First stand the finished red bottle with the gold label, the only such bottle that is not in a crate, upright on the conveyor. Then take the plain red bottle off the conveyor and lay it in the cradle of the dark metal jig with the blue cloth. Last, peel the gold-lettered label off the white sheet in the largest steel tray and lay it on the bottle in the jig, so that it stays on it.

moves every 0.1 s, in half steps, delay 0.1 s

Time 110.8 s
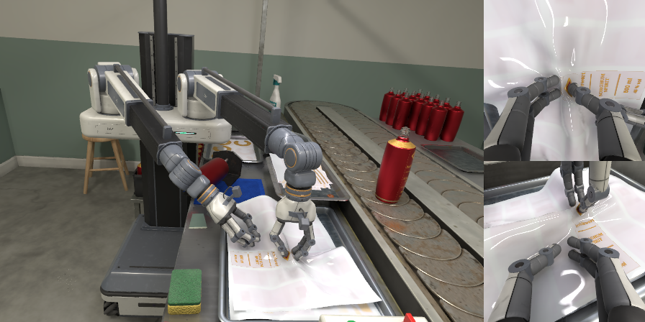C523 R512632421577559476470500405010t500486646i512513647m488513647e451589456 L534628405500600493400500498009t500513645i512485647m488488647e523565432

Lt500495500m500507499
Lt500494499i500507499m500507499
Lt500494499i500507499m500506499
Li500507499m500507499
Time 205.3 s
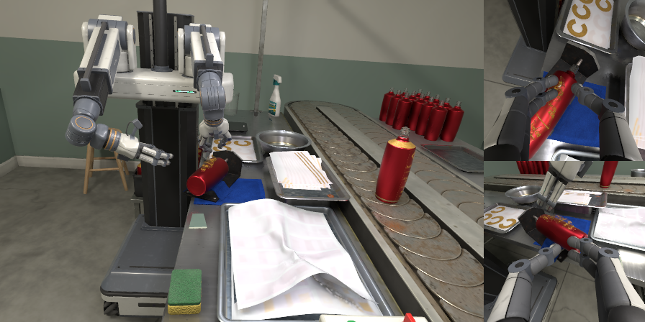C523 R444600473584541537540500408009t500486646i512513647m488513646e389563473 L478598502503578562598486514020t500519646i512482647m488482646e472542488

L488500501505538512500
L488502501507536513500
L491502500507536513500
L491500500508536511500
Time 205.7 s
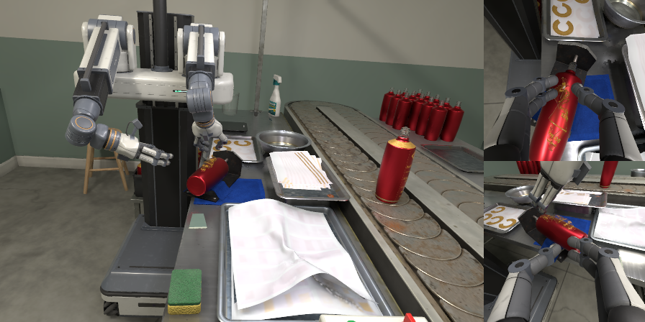C523 R444600473584541537540500408009t500486646i512513647m488513646e389563473 L476598502513576563599495486020t500519646i512482647m488482646e466544487

L491498500506530510500
L493498501505520507500
L497498501503510504500
hold
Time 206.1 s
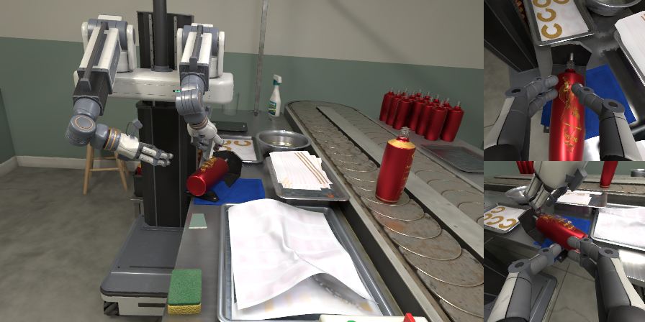C523 R444600473584541537540500408009t500486646i512513647m488513646e389563473 L475598502520574564595502467020t500519646i512482647m488482646e462545487

hold
L505506516
L511516531
L513518532
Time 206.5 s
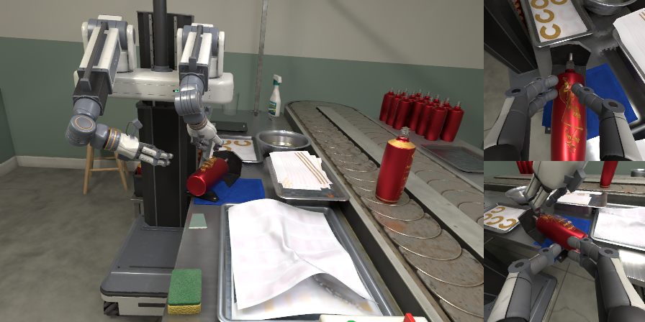C523 R444600473584540537540500408009t500486646i512513647m488513646e389563473 L476599504521574564594502467020t500519646i512482647m488482646e463546489

L508512520
L503506508
hold
hold
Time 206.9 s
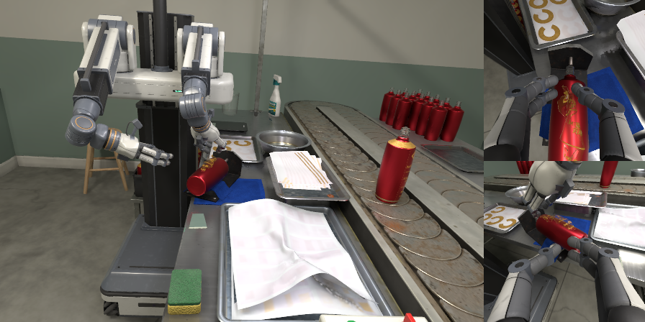C523 R444600473584541537540500408009t500486646i512513647m488513646e389563473 L477602507520574564594502467020t500519646i512482647m488482646e464547491

hold
L500506504503500499500
L503516508504500500500
L504520509506500501500
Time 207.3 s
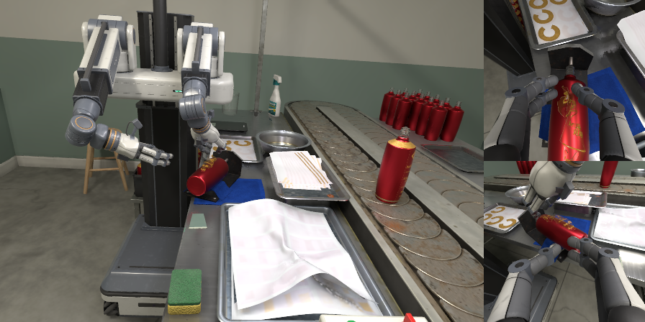C523 R444600473584541537540500408009t500486646i512513647m488513646e389563473 L477604508521573565594503467020t500519646i512482647m488482646e464549491

L504518509506498501500
L503516508504498500500
L503514508504500500500
L502508505
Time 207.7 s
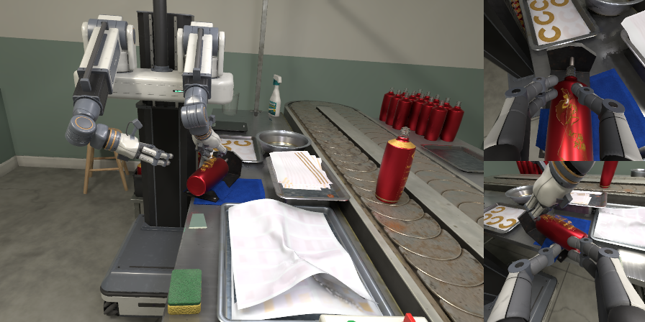C523 R444600473584541537540500408009t500486646i512513647m488513646e389563473 L478608510520571568595504468020t500519646i512482647m488482646e465554490

hold
hold
Lt500495500i500505500m500504500
Lt500494500m500505500
Lt500494500i500506500
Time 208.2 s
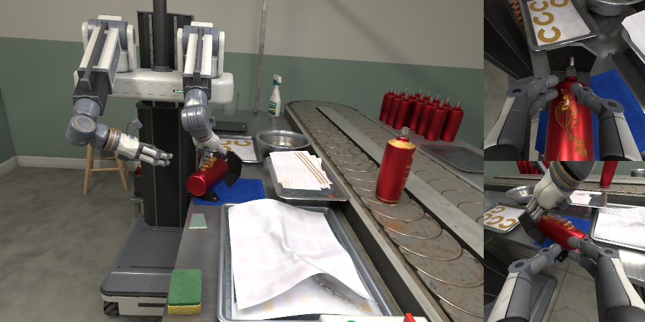C523 R444600473584541537540500408009t500486646i512513647m488513646e389563473 L478608510520570568595504468013t500516646i512486647m488485646e465554490

Lt500494500i500506500m500505500
Lt500494500i500506500m500505500
Lt500494500i500506500m500505500
Lt500494500i500506500m500505500
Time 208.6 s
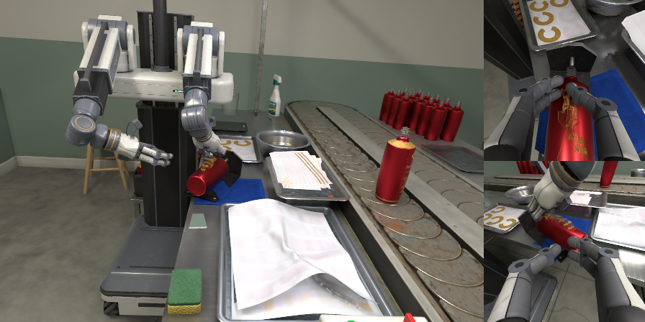C523 R444600473584541537540500408009t500486646i512513647m488513646e389563473 L478608510520570568595504468001t500509646i512492647m488489647e465554490

Lt500493499i500506499m500506499
Lt500494499i500506499m500507499
Lm500506499
Lt500497499i500502499m500502499
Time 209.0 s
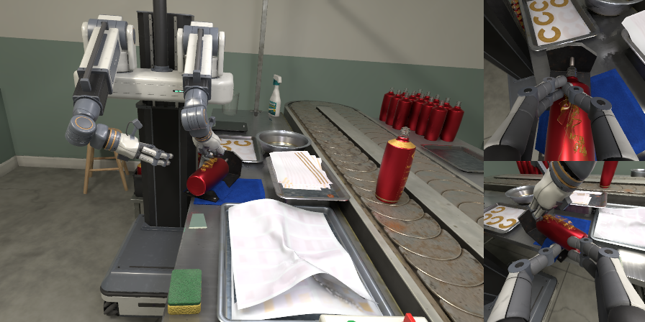C523 R444600473584541537540500408009t500486646i512513647m488513646e389563473 L478608510520570568595505468000t500505646i512496647m488493648e465554490

Lt500494497i500505498m500504498
hold
L502490501
L504476500t500495498
L505468498
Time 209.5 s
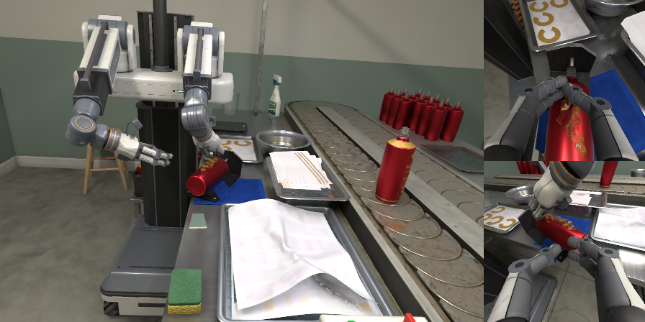C523 R444600473584541537540500408009t500486646i512513647m488513646e389563473 L479606509520570568595504468000t500504646i512496647m488493647e465552490

L504466497
L502468492
L501468489498500499500
L500470487497500501500
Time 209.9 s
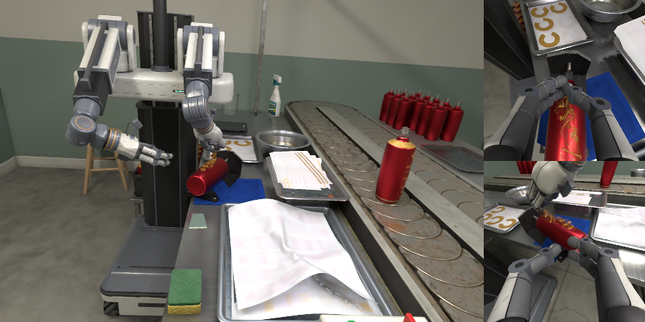C523 R444600473584541537540500408009t500486646i512513647m488513646e389563473 L479599508520571568595504468000t500504646i512496647m488493647e466547490

L500472487495500502500
L499472484494500503500
L499474481492500503500t500495498
L498476478492500503500
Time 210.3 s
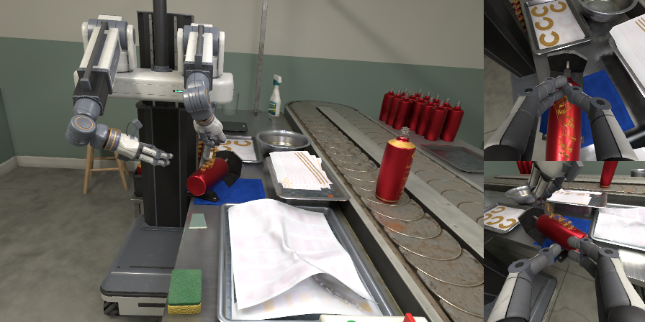C523 R444600473584541537540500408009t500486646i512513647m488513646e389563473 L479594504518574564595504468000t500504646i512496647m488493647e466541488

L497478480492500503500m500504499
L498484487495500502500t500494498
Lm500504498
L500498500t500494497m500504498
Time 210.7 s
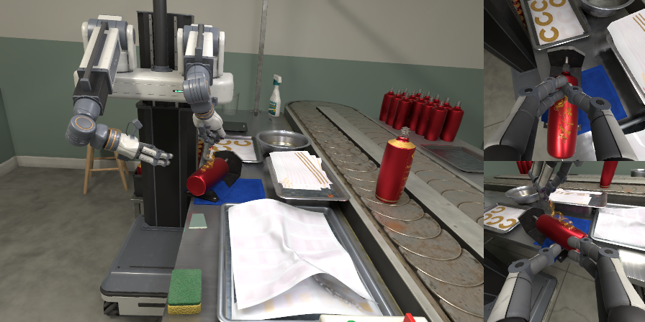C523 R444600473584541537540500408009t500486646i512513647m488513646e389563473 L479591501518577561594504468000t500503646i512496647m488494647e466538487

Li500506498
Lt500494497m500505498
hold
Li500506497
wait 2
L497488492495500502500
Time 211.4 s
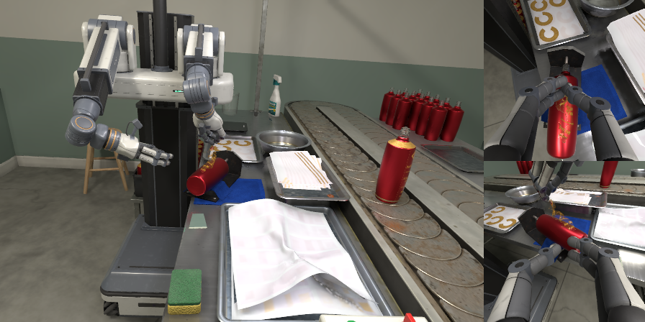C523 R444600473584541537540500408009t500486646i512513647m488513646e389563473 L479591501518577562594504468000t500503646i512496647m488494647e466538487

L494480481492500503500t500493497
L491476477489500503500
L491474477489500503500i500506497m500505498
L491474477489500503500
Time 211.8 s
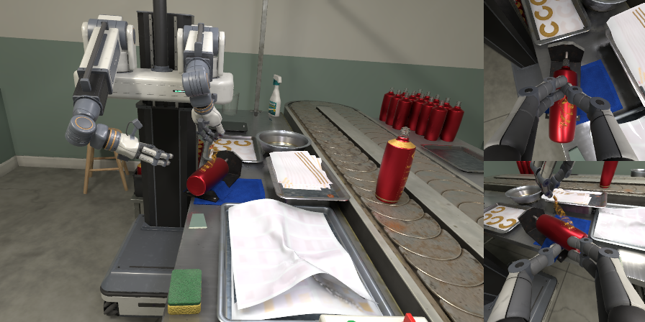C523 R444600473584541537540500408009t500486646i512513647m488513646e389563473 L477587496516581556594504467000t500503646i512496647m488494647e466532486

L491474477489500503500
L491474477491500504500
L491474479491500504500
L492474480489500503500i500507497
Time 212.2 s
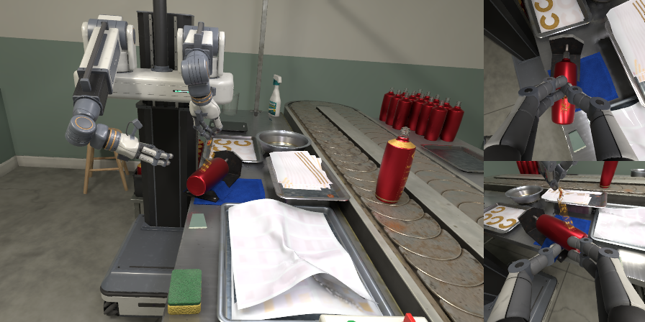C523 R444600473584541537540500408009t500486646i512513647m488513646e389563473 L475582491513586550594505467000t500503646i512496647m488494647e466527485

L492474480489500503500t500492496
L491472479489500503500
L491472479491500504500
L492474480489500503500
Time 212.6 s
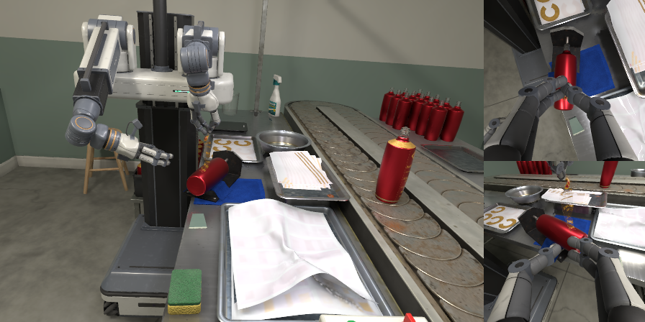C523 R444600473584540537540500408009t500486646i512513647m488513646e389563473 L474577486511589543594505466000t500503646i512496647m488494647e465521485

L492474480488500505500
L491474479488500505500m500506498
L491474479488500505500
L489476478488500505500
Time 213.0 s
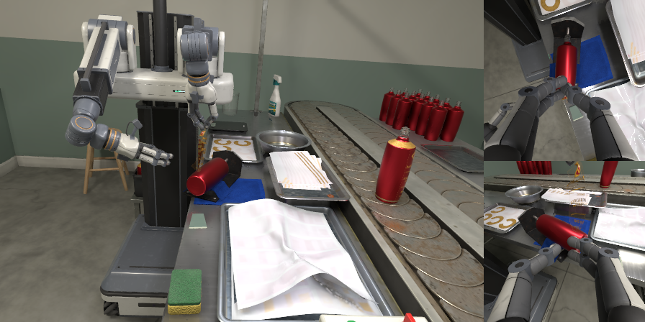C523 R444600473584540537540500408009t500486646i512513647m488513646e389563473 L472572481508593536594505466000t500503646i512496647m488495647e465515484

L491476479488500505500
L491476479489500503500
L489476478489500503500
L490476477488500505500
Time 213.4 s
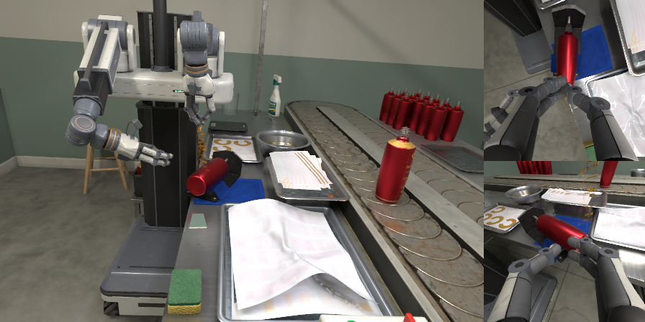C523 R444600473584541537540500408009t500486646i512513647m488513646e389563473 L469567476505596528594505465000t500503646i512496647m488495647e465510484

L490478477488500505500
L491480477491500504500
L491482482492500503500
L495488488495500502500
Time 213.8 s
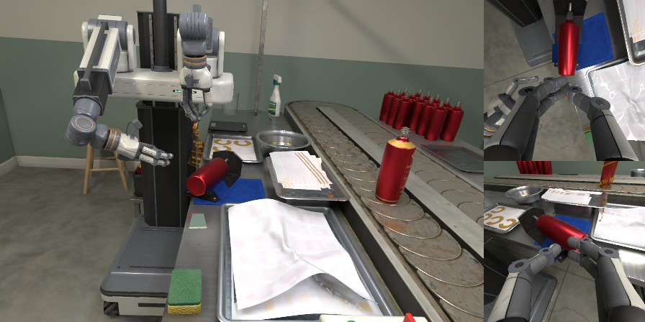C523 R444600473584541537540500408009t500486646i512513647m488513646e389563473 L467563471502598521594506465000t500503646i512496647m488495647e465506483

hold
hold
hold
hold
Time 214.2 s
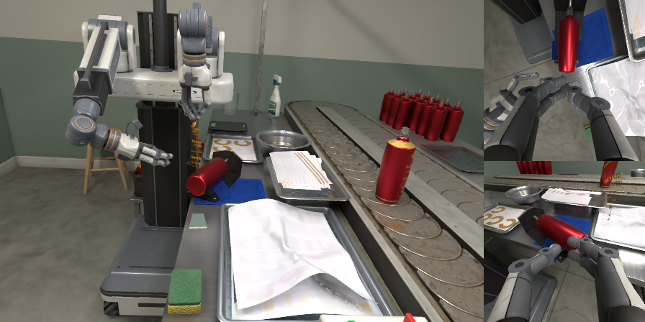C523 R444600473584541537540500408009t500486646i512513647m488513646e389563473 L467563470502598520593506465000t500503646i512496647m488495647e465506483

hold
hold
hold
hold
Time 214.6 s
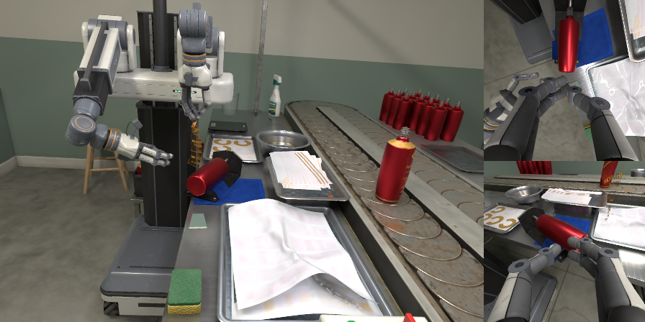C523 R444600473584541537540500408009t500486646i512513647m488513646e389563473 L467563470502598520593506465000t500503646i512496647m488495647e465506483

hold
R504496497502508496500t500496500i500504500m500504500
R511496492502516492500t500492500i500508500m500508500
R518494487502522488500
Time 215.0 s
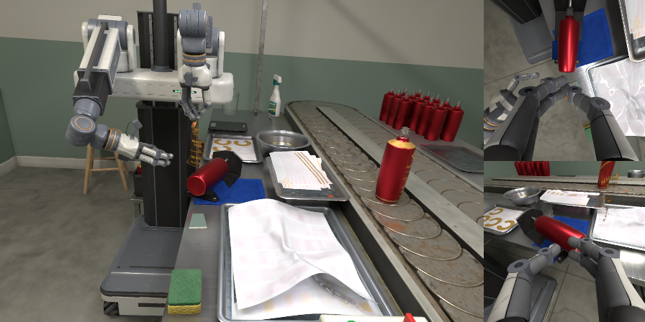C523 R445599472587538532535500406016t500483646i512516647m488516646e389564474 L467563470502598520593506465000t500503646i512496647m488495647e465506483

R522494484503528486500
R523494482501532485500
R523494482501534485500
R524492481502534483500
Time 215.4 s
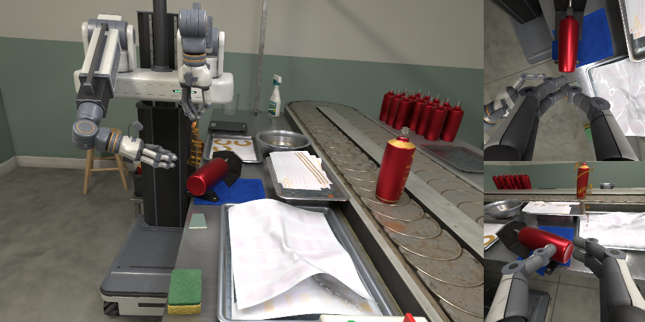C523 R450598468595528513514498401025t500478646i512520647m488520646e388567481 L467563470502598520593506465000t500503646i512496647m488495647e465506483

R523492482504532484500
R521494486502526488500
R519496490502520492500
R520498492501514494500
